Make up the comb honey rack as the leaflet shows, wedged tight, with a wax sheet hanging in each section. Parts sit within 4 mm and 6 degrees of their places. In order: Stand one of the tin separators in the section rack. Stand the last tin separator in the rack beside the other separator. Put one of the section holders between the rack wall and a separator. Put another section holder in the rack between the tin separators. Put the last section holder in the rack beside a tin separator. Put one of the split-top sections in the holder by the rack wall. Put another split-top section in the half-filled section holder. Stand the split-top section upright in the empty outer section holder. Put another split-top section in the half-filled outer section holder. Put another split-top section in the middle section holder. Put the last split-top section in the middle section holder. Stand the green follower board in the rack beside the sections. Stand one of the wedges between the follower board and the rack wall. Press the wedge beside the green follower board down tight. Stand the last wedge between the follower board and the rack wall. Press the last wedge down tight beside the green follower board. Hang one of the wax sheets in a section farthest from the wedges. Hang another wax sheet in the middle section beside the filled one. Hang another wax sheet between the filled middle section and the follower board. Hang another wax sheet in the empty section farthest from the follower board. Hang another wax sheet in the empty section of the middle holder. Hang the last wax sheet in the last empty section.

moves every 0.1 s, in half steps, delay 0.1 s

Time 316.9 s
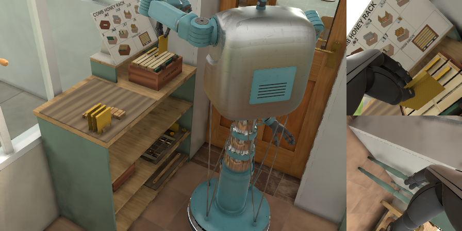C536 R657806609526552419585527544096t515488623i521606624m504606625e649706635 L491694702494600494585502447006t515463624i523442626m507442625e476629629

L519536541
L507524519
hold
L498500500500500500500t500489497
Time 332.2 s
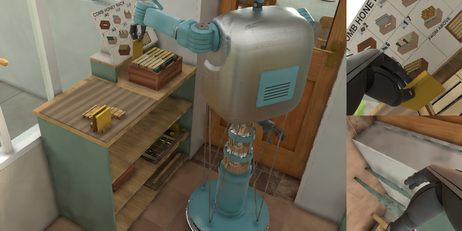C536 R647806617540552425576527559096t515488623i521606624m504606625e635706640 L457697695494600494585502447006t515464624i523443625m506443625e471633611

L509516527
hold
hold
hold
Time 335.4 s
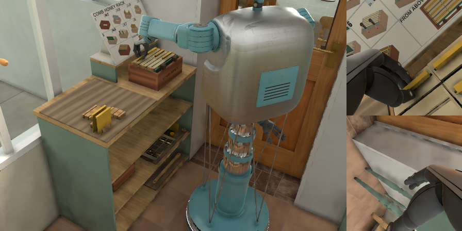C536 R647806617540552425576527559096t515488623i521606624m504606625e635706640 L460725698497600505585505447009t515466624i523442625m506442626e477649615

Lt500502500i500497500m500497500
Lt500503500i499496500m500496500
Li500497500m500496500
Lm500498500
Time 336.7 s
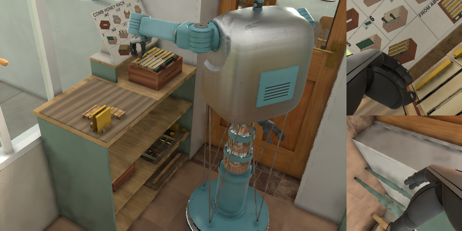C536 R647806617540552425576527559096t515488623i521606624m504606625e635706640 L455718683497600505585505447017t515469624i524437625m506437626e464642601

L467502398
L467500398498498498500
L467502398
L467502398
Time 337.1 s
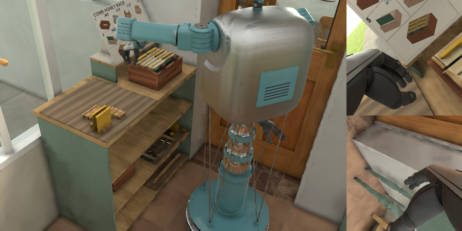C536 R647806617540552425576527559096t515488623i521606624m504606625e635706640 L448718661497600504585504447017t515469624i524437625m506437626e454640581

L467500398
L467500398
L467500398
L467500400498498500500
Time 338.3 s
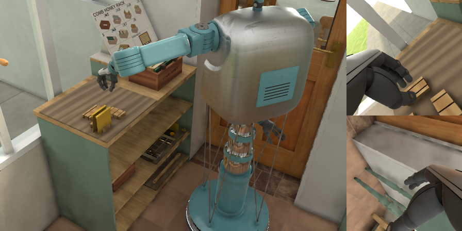C536 R647806617540552425576527559096t515488623i521606624m504606625e635706640 L427718596498600502585503448017t515469624i524437625m506437626e465642516

L468514406500498500500
L475522425
L483526448
L491518473
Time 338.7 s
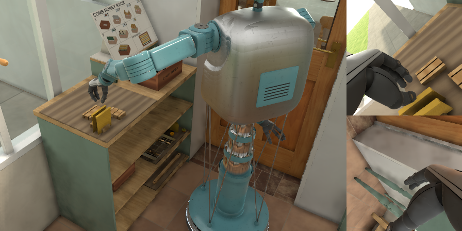C536 R647806616540552425576527559096t515488623i521606624m504606625e635706640 L421721576498600502586503449017t515469624i524437625m506437626e474640505

hold
hold
hold
L500516500501500504500
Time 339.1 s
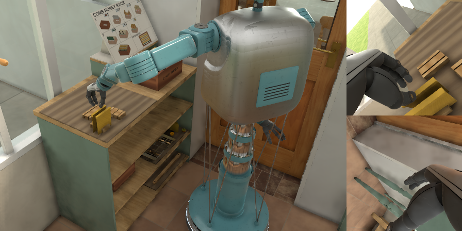C536 R647806617540552425576527559096t515488623i521606624m504606625e635706640 L420723573498600502586503449017t515469624i524437625m506437626e475640505

L500532500501500508500
L500538500
L502532502500502502500
L502520500
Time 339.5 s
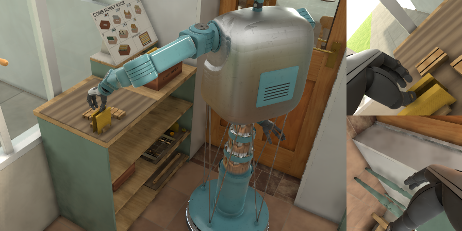C536 R647806617540552425576527559096t515488623i521606624m504606625e635706640 L420730573495600503586506449017t515469624i524437625m506437626e474644505

hold
Lt500502501
Lt500500501i499502501m500503500
Lt500498501i499504501m500506500
Lt500497501i500505500
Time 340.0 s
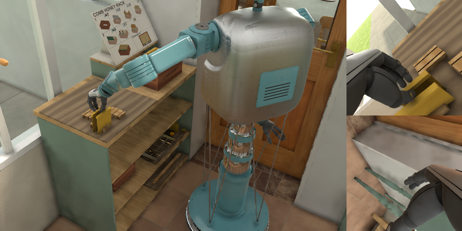C536 R647806617540552425576527559096t515488623i521606624m504606625e635706640 L420731573494600503585506448014t515466624i524437625m506437626e474645506

Lt500496500i500507499m500506499
Lt500501500i500507500m500501500
Lt500496499i500502499m500502499
Lt501491497i499502498m500503498
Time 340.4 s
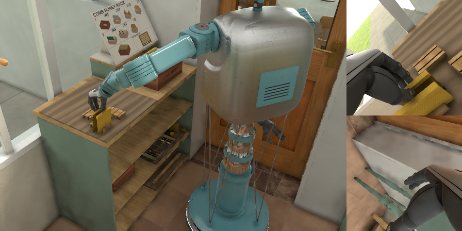C536 R647806617540552425576527559096t515488623i521606624m504606625e635706640 L420731573494600502585506448008t515466625i524443626m506442626e474645506

Lt501487496i499503498m500505498
Li499505498
Lm499505498
hold
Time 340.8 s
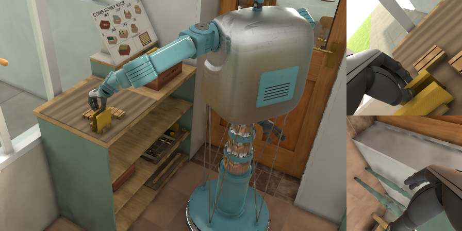C536 R647806617540552425576527559096t515488623i521606624m504606625e635706640 L420731573494600502585506448006t515464624i524442625m507442626e474645506

hold
L500496500
L500478500
L503458504e510488486
L512450526
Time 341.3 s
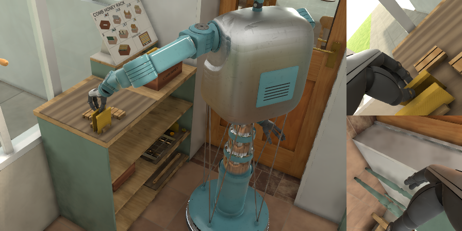C536 R647806617540552425576527559096t515488623i521606624m504606625e635706640 L420729573494600503585506448006t515464624i524442625m506442626e474644505

L524452557498500500500
L534462582
L538470597498500500500
L541476601498500500500
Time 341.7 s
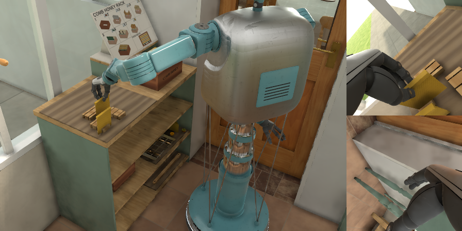C536 R647806616540552425576527559096t515488623i521606624m504606625e635706640 L424720583494600502585506448006t515464624i524442625m506442625e472643507

L543476600498500500500
L543476600498500500500
L541476603498500500500
L541476603
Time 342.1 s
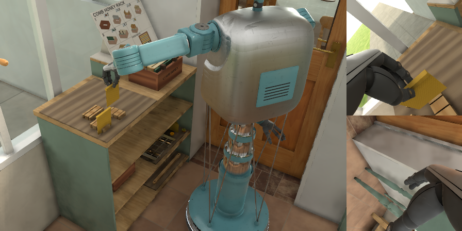C536 R647806617540552425576527559096t515488623i521606624m504606625e635706640 L433714605494600500585505448006t515464624i524442625m506442625e461642523

L541476601498500498500
L541476601
L541476601498500500500e479474619
L541476601496500501500e491476619
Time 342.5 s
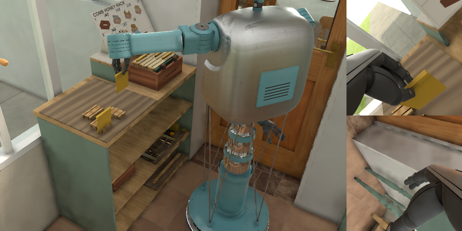C536 R647806617540552425576527559096t515488623i521606624m504606625e635706640 L442709626494600499585504448006t515464624i524442625m506442625e453638545

L541474601e501478615
L543478600498500500500
L541476601
L543476602498502500500
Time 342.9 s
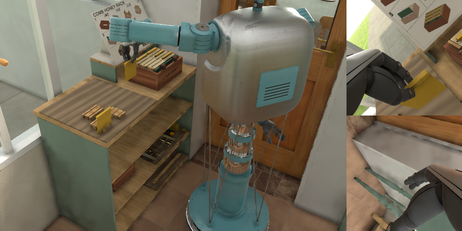C536 R647806617540552425576527559096t515488623i521606624m504606625e635706640 L451704648494600496586503448006t515464624i524442625m506442625e452633571

L543476600
L541476601498500500500
L541476601
L541484599
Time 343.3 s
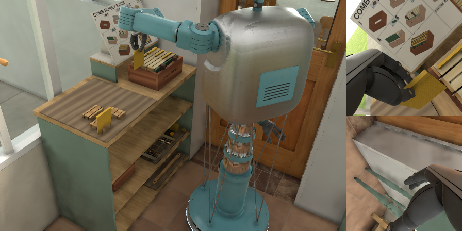C536 R647806617540552425576527559096t515488623i521606624m504606625e635706640 L460699670494600494585502448006t515464624i524442625m506442625e459631593

L540494595498500500500
L533510578
L523520553
L510516527
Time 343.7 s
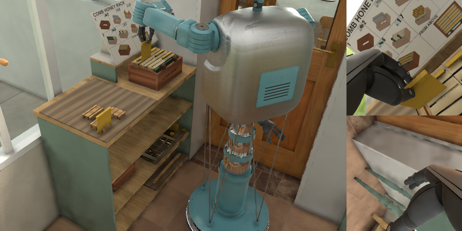C536 R647806617540552425576527559096t515488623i521606624m504606625e635706640 L468698689494600492586501448006t515464624i524442625m506442626e472632611

L501506508502502502500
hold
hold
L505504495498500502500
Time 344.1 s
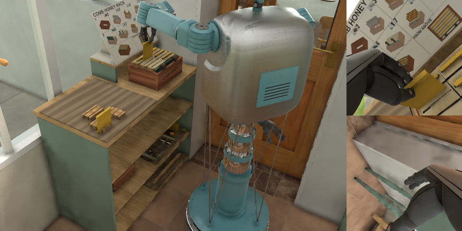C536 R647806617540552425576527559096t515488623i521606624m504606625e635706640 L469700693493600493585502448006t515464624i524442625m506442626e475634614

L509506492494500503500
L507506495
L502506498
L500508498
